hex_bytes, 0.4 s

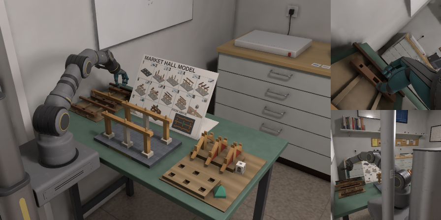R -243 738 1645, -1 100 0, 59 1 81, 26, tips 13 20 105, 17 59 106, 3 59 105. Base. Camera 803, 0 48 88, 100 0 0

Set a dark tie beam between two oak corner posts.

800806810800800800AC6800800800800800800800800800800800800
